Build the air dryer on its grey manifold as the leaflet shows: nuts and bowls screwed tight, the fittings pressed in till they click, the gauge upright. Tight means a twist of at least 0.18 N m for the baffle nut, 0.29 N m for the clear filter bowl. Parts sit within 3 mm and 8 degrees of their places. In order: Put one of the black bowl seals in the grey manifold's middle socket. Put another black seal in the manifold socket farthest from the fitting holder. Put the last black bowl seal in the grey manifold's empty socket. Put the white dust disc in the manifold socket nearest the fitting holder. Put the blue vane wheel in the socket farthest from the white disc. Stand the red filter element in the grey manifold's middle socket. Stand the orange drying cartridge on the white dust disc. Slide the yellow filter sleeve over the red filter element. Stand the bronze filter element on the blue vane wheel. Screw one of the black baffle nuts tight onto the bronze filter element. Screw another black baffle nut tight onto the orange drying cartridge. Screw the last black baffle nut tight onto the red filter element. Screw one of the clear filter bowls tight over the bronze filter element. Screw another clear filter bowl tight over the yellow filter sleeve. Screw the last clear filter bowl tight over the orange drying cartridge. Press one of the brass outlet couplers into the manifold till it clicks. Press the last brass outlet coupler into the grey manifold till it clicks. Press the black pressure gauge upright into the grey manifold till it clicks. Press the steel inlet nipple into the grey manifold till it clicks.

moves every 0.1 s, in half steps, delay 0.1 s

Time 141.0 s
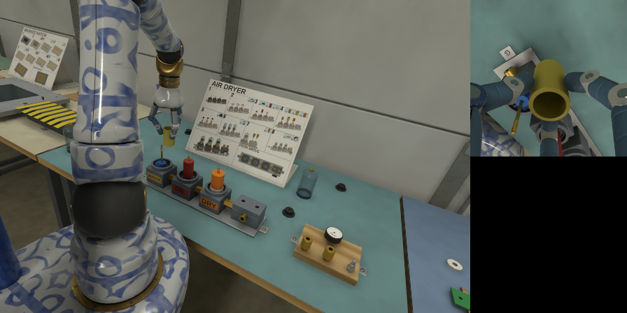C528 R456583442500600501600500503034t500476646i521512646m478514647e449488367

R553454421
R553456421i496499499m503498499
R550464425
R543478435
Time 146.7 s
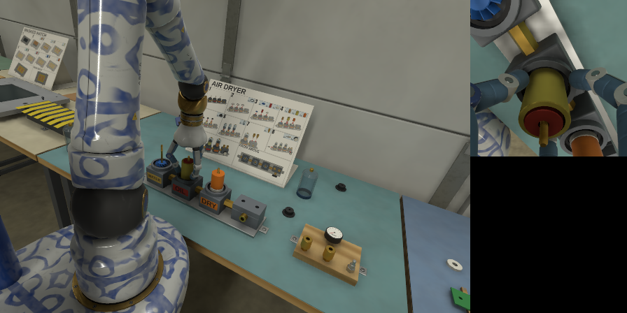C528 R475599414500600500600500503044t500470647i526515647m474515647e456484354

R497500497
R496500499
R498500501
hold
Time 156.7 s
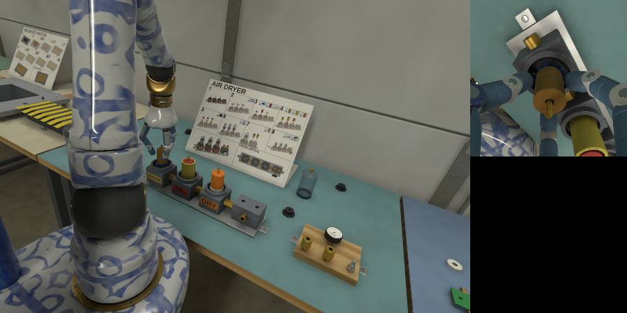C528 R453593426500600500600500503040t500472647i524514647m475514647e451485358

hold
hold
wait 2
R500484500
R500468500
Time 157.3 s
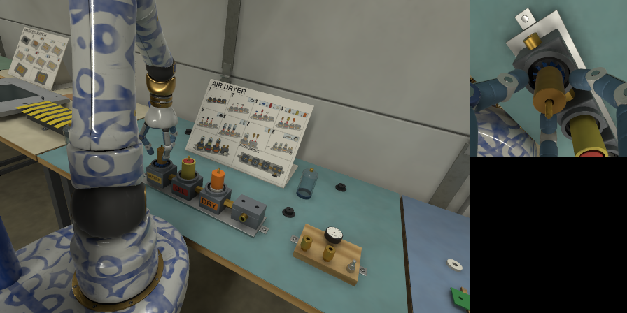C528 R453592426500600500600500503044t500470647i526515647m474515647e451485358

R500462500
R500466500
R500480500
hold
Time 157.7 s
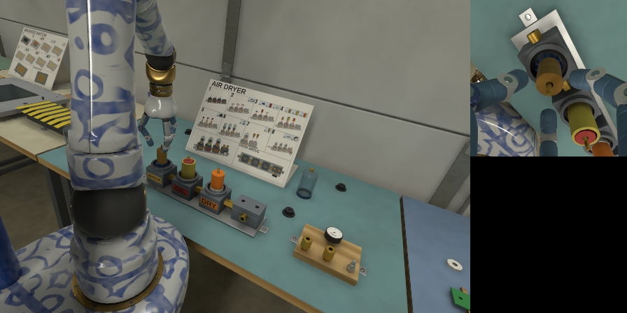C528 R453585426500600500600500503044t500470647i526515647m474515647e452484354

hold
hold
R503484511502500501500t500495500i504502500m496502500
R504468530506502500500t500490500i509505500m491505500
R505470557515504500500t500485500i513507500m487508500
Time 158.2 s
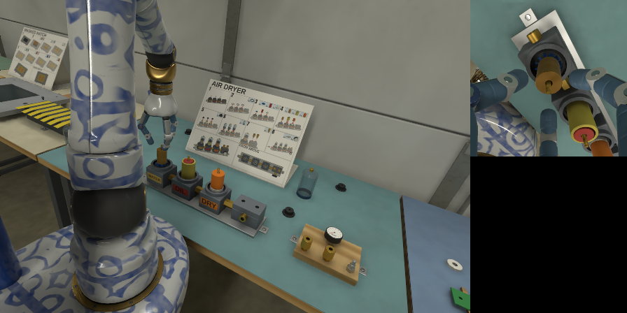C528 R453583427500600501600500503046t500469647i527516647m474515647e452484354

R507480579521506500500i511506500m489507500
R509492594525508501500
R509500602525508501500
R508504606525508501500
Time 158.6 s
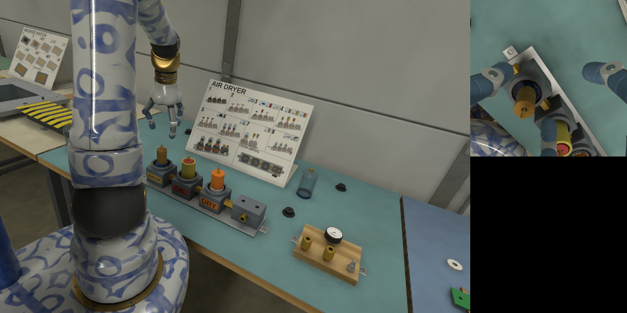C528 R454579443500599514600500498074t500455647i539522647m461523647e451485359

R504508603525508501500e484524556
R505510601525508501500
R502512604525506501500
R504514605525506501500
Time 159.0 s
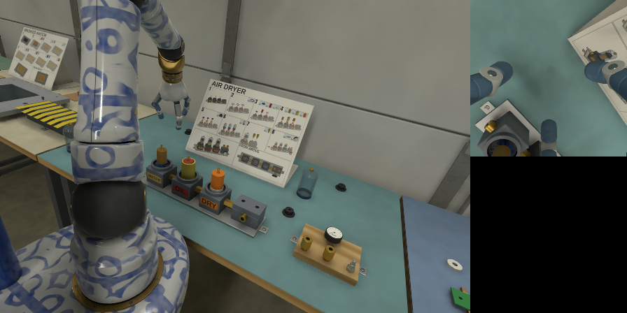C528 R455580467501595530600502492076t500454647i540523647m460523647e448491372

R502516602524508503500
R502518604524508503500
R502520602524506503500
R502522602524506503500
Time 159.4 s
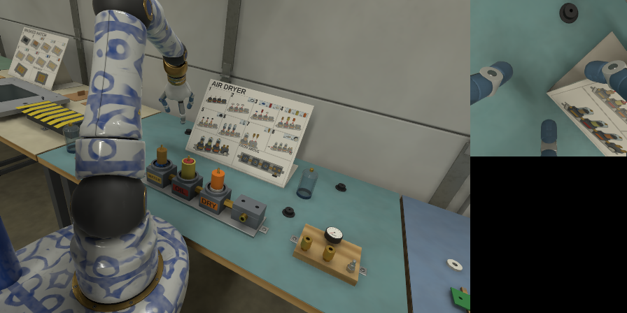C528 R455583491501589545599505487076t500454647i540523647m460523647e446499386

R503524601524506503500
R503532594522504504500
R503538584516502502500
R503538563510502501500
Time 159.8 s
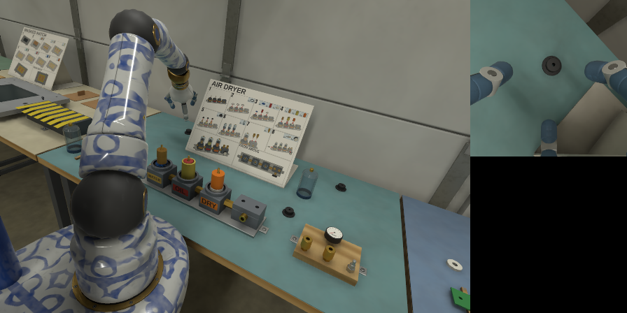C528 R455589513501581558598510484076t500454647i540523647m460523647e447512399

R501532540
R503518519
hold
hold
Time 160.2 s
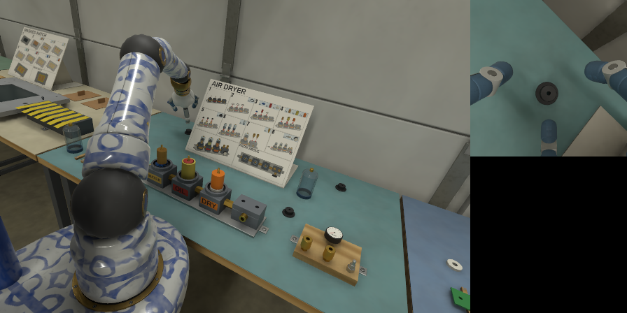C528 R456595523502579561598511484076t500454647i540523647m460523647e447522407

hold
R500510521
R501520542
R500534544
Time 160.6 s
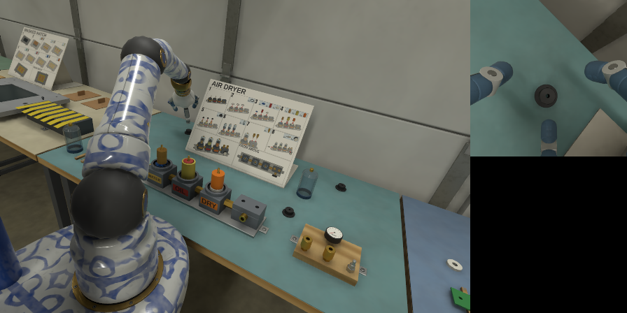C528 R456596525501579562598511484076t500454647i540523647m460523647e448525408

R502542532
R501542517
R500538506
R500522500
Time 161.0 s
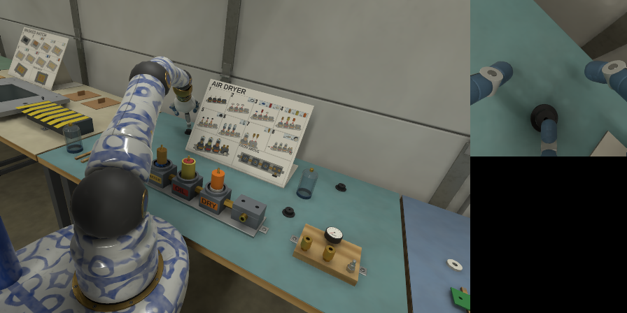C528 R456605532502579561598510484076t500454647i540523647m460523647e449538414

hold
hold
Rm498500500
hold
R500504500m497501500
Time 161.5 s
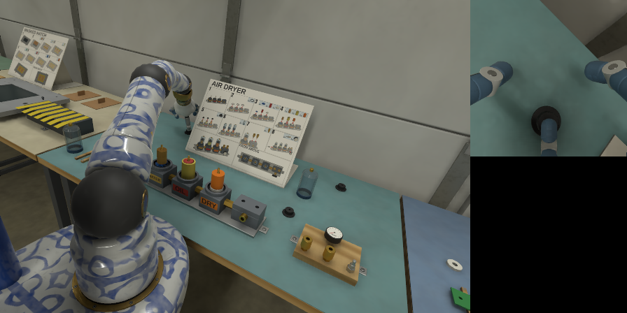C528 R456607532502579562598511484075t500454647i540523647m461523647e449539414

R500506500
Rm496501500
hold
Rm494502501
hold
R498504499m493502501
R495504488498500501500
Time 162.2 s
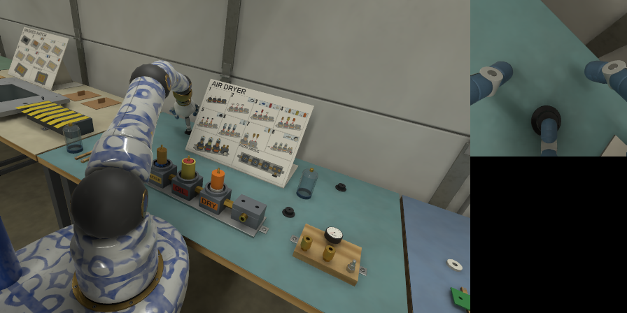C528 R456608532502579562598510484074t500454647i540523647m462522646e449539414

R489504474494500500500m492502501
R484506460490500499500m491502501
R481506451487500501500
R478508446487500503500m490503501
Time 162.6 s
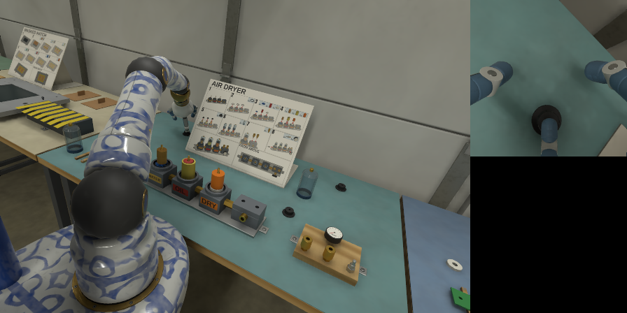C528 R454608527502581559598510484074t500454647i540523647m463523646e447534412

R476508444487500501500
R474510443485500500500m489503501
R476510444485500502500m488503501
R478510446485500502500m487503501
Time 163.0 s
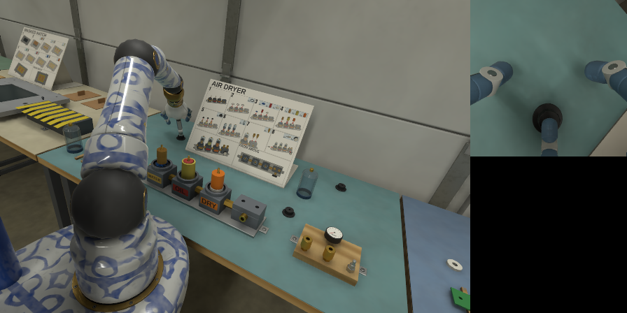C528 R449609515501586551598508483074t500454647i540523647m463523646e443524407

R479510448485500500500m486503501
R481510455489500501500
R485510465491502502500m485504501
R491510479
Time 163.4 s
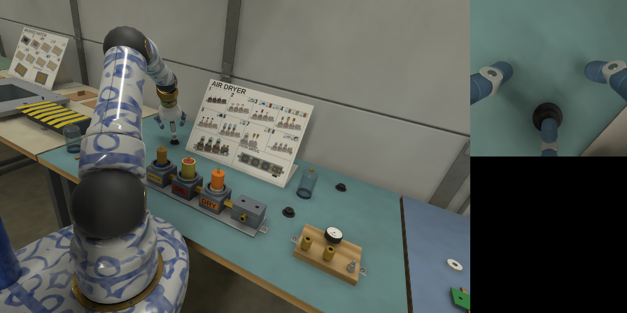C528 R445609504501590543598507483074t500454647i540523647m463522646e440518403

Rm484504501
hold
Rm484505501
R498506499t500503500i497499500m495501502
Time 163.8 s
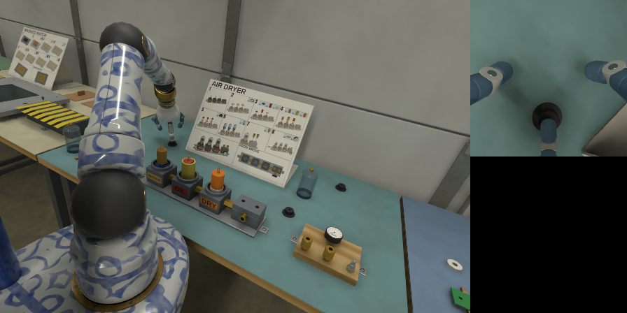C528 R444609501501591541598507482075t500454647i540523647m462522646e439517402

R498490499500498500500t500509500i492496500m505497501
R498472499t500512500i489494500m510494501
R501470498499492498500t500513499i489494499
R501482496496484493500t500506499i490494499m511494499
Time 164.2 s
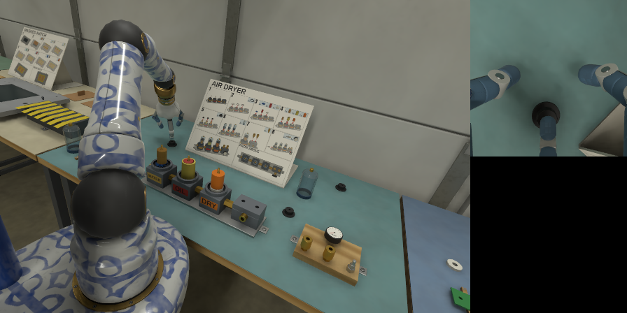C528 R444606501501591541598506483059t500463647i533519647m466519647e439516401

R503490497494476490500t500506499i495497499m506497499
R503492497493470490500t500504500i496498500m505497499
R504492495491468487500t500508498i492495497m509495497
R502496494491466487500t500501500i499499500m502499500
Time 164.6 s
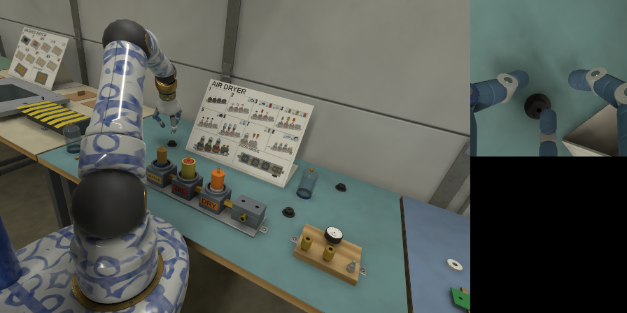C528 R444603500501593536600498503042t500471646i525515646m474514646e441515401

R502496494491466489500t500505499i493496498m507496498
R504498495491466489500t500498501i503502501m498502501
R504498495491464489500i502501501
R502498494490464491500
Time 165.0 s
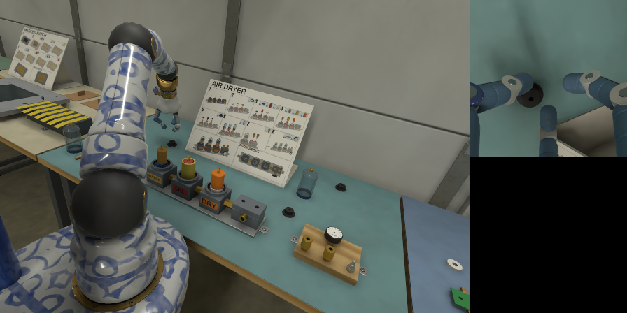C528 R445603498501595530595490530034t500474646i521512645m479512645e444517402

R504498493492466492500m498501501
R504498493492466492500
R502498494492466492500
R502498494492464492500
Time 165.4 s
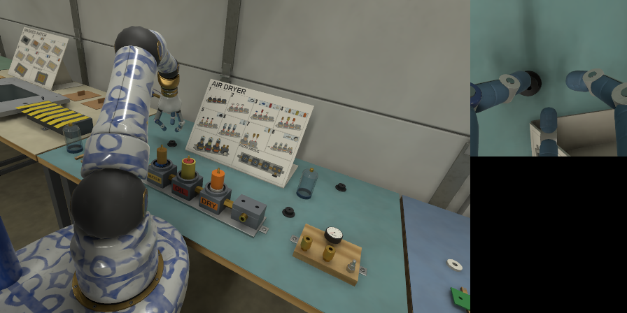C528 R445602497500597524582486555039t500472646i524514646m476514647e446518404

R504500493490464493500
R504498495490466493500
R504498495491464493500
R502500492491464495500
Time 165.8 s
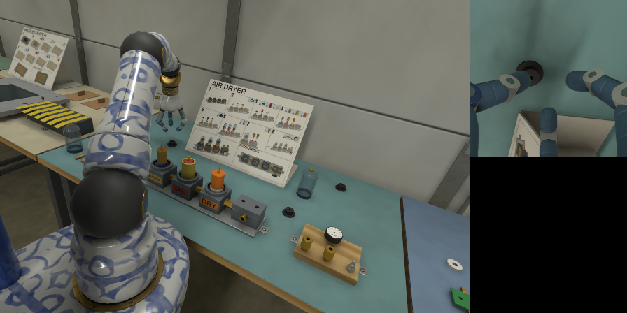C528 R446602496501599517563487576039t500472646i524514646m476514647e448521406

R502500492491464495500
R502500494491464495500
R504498495490464497500
R504500495492464498500
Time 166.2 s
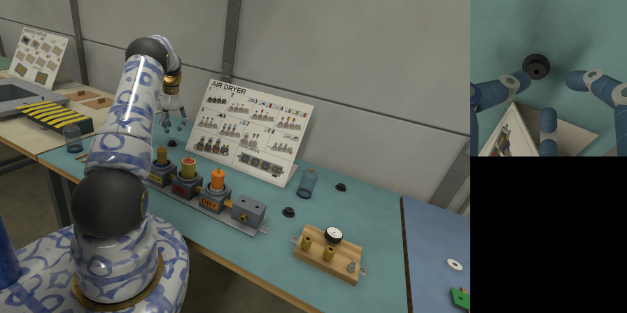C528 R446602494500599510539490592039t500472646i524514646m476514647e450523407

R504500495492464498500
R502500494492464498500
R504504495492468500500
R502504494492472500500
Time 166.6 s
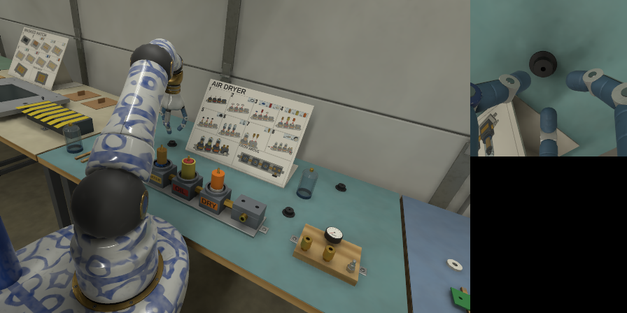C528 R447602493500600504512496599039t500472646i524514646m476514647e452527409

R502510494494478498500
R501514496496486499500
R501508498
R500502500500498500500
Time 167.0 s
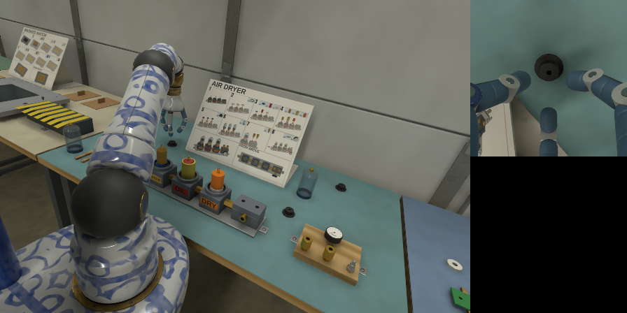C528 R447605492500600500497500600039t500472646i524514646m476514647e452530411

hold
hold
R500526500
R500552500
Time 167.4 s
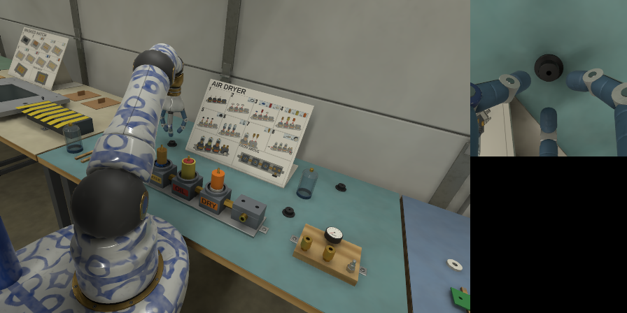C528 R447605492500600500497500600039t500472646i524514646m476514647e452530411

R501556502
R499546502
R500528500
hold
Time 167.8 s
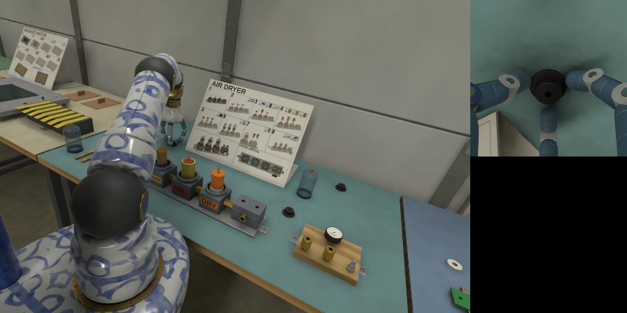C528 R447617492500600500497500600039t500472646i524514646m476514647e452534413

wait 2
Rt500502500i498499500m503499500
Rt500504500i496498500m504497500
Rm504497500
Rt500504500i496498500m504497500
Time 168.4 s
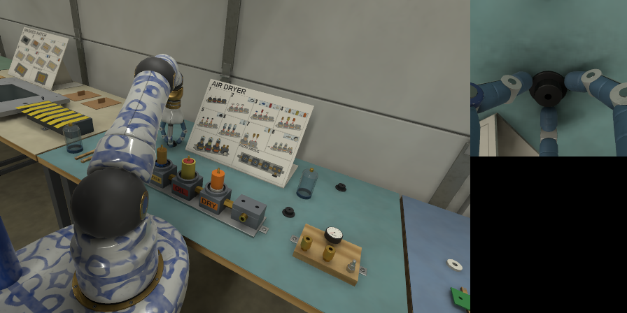C528 R447617492500600500497500600034t500475646i522512646m478512647e452534413

Rt500504500i496498500m505498500
Rt500504501m505498500
Rt500504501i496498501m505497500
Rt500505500i496498500m500500499
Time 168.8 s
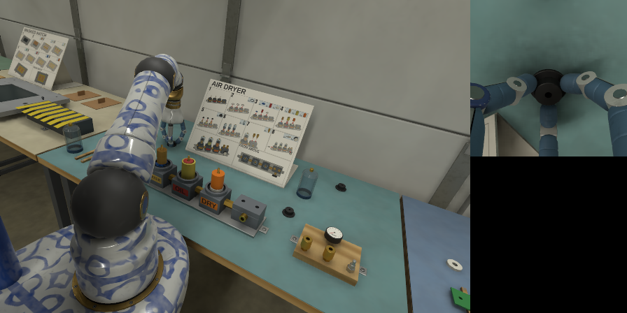C528 R447617492500600500497500600026t500479647i518511646m482510647e452534413

Rt500506499i496497500
Rt500505498i495497498m506497498
Rt500510495i488492493m514492494
Rt500515492i480487488m521488489
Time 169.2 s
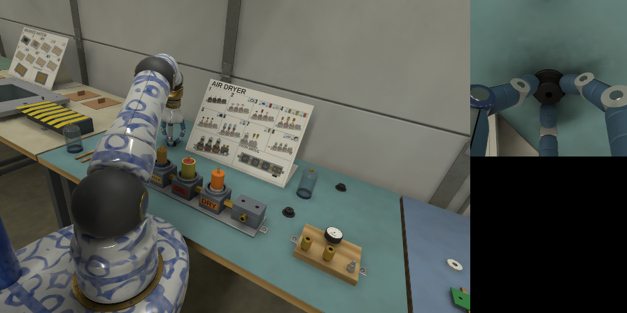C528 R447617492500600500497500600023t500481647i517511647m483510647e452534413

Rt500517491i479487487m522487487
hold
hold
R501484498
R500466494500498500500
